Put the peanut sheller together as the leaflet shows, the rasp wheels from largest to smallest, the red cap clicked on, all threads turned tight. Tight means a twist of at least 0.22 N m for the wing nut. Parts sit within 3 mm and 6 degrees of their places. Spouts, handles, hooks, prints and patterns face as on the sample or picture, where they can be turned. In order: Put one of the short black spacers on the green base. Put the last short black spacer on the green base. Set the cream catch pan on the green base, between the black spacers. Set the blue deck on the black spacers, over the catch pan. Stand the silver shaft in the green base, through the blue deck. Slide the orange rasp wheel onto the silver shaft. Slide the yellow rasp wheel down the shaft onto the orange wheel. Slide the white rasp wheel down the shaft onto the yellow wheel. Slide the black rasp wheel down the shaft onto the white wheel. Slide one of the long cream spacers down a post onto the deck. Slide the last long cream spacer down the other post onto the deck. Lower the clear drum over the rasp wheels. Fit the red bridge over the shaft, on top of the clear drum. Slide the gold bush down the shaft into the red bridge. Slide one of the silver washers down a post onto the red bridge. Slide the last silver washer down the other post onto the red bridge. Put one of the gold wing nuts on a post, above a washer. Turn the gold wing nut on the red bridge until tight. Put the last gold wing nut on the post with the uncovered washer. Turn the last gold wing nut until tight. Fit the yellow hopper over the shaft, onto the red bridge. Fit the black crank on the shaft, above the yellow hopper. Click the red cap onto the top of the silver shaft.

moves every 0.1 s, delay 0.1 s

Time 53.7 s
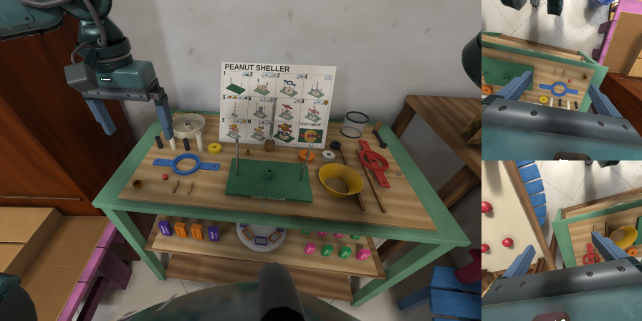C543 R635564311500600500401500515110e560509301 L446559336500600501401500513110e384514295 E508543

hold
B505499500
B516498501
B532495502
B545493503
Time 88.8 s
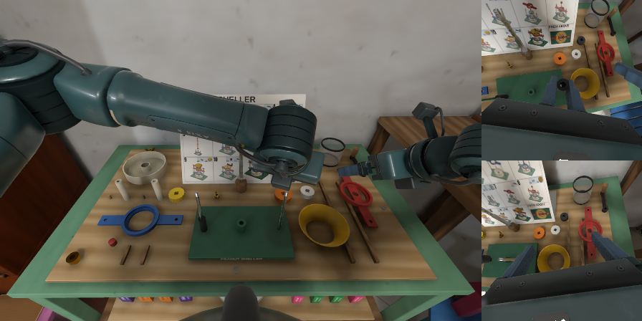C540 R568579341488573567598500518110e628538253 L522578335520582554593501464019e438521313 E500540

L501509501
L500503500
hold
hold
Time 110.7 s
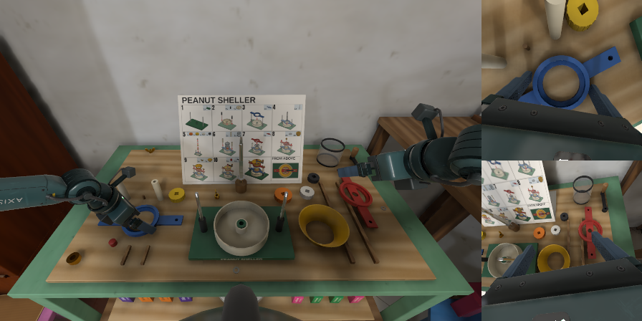C540 R568579341488573567598500518110e629538253 L421631344521594527577501436107e372541278 E500540

L500500500500500500497
hold
L500500500500500500497
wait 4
L500492500
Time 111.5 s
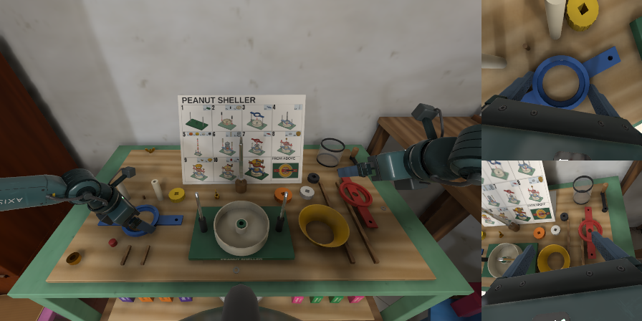C540 R568579341488573567598500518110e629538253 L421631344521594527577501436103e372541278 E500540

Re500501500 L501484500e498491497
L507473501
L515466501
L523461501
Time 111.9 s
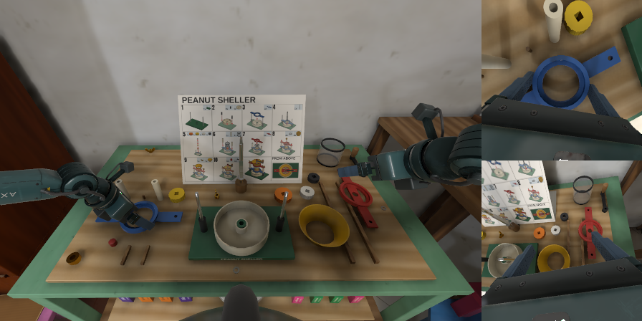C540 R568579341488573567598500518110e629538253 L423623344521594527577501436103e371536276 E500540

L529460501
L531459501
L531459501e510482512
L532459501e512479513
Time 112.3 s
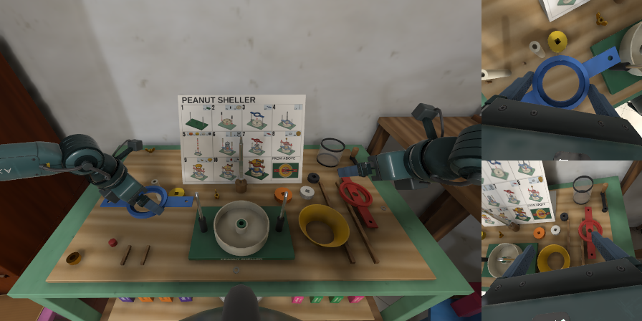C540 R568579341488573567598500518110e629538253 L436606344521594527577501436103e374530280 E500540

L533460500500500500500
L536464498
L540468497
L544475495
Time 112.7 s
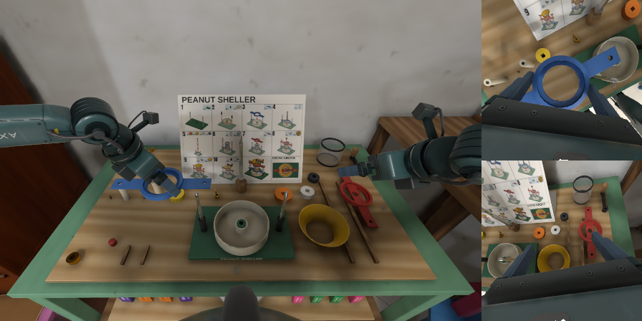C540 R568579341488573567598500518110e629538253 L451589344521594527577501436103e381521287 E500540

L547482492e528483522
L549489490e532484523
L550494488e535487523
L550497488e536490522
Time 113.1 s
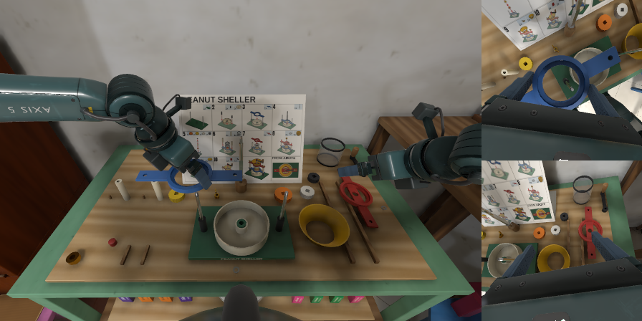C540 R568579341488573567598500518110e629538253 L471582341521594527577501436103e395515297 E500540

L549498488e539492521
L545500489e538494518
L539504490e534497514
L524509494
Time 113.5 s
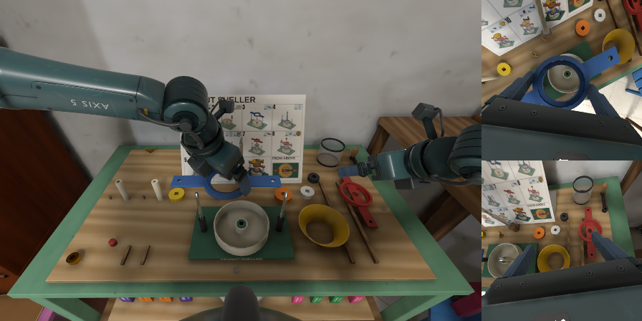C540 R568579341488573567598500518110e628538253 L492582336521594527577501436103e412512305 E500540

L508512498
L500508500
hold
hold
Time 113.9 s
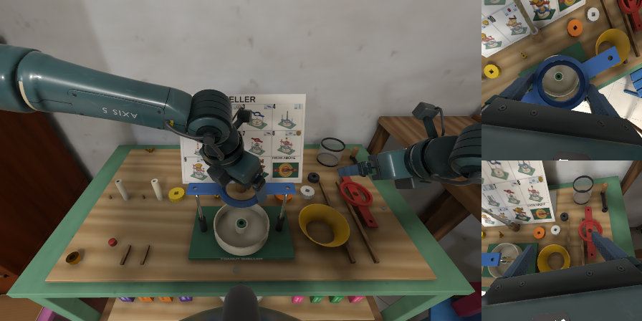C540 R568578341488573567598500518110e629538253 L496586335521594527577501436103e414513306 E500540

hold
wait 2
L500504501
L500508501
L500509500
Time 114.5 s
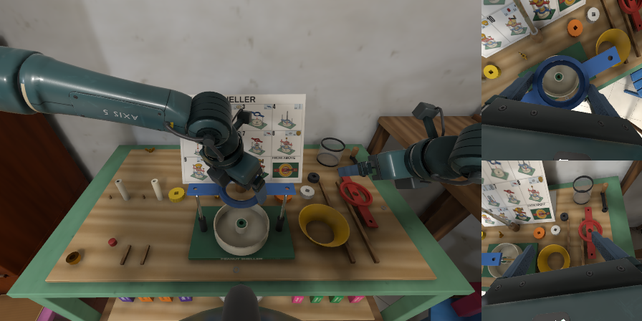C540 R568579341488573567598500518110e629538253 L496587335521594527577501436103e414514307 E500540

L500507499
L500504499
L500501500
hold
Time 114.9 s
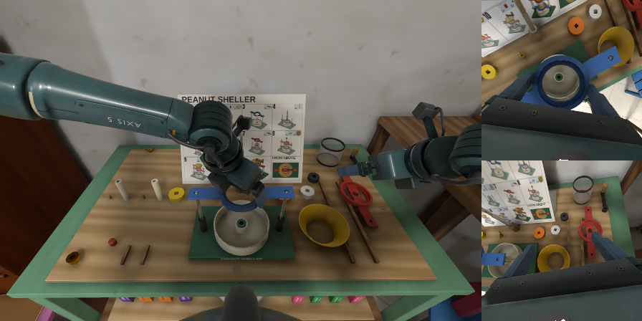C540 R568579341488573567598500518110e629538253 L496590335521594527577501436103e414516307 E500540

hold
L500505500
L500512500
L500522500
L500530500
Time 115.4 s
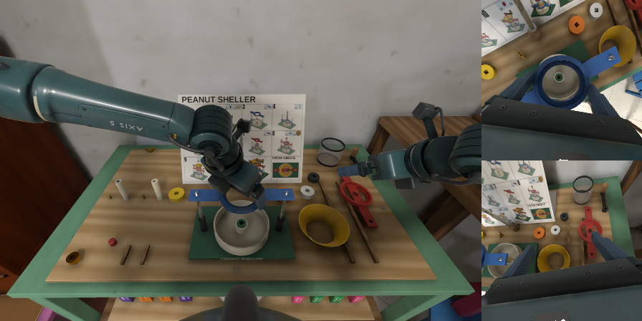C540 R568579341488573567598500518110e629538253 L496593335522594527577501436103e415518308 E500540

L500534500
L499534500e507517506
L500530499e507515505
L500523499e504511503
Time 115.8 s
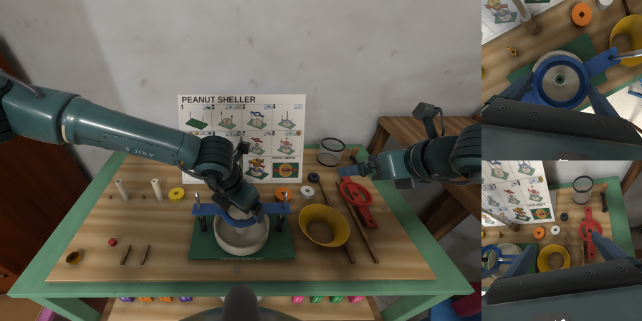C540 R568579341488573567598500518110e629538253 L496609335521594527577501436103e417526311 E500540

L499516500
L500509500
L500504500
hold
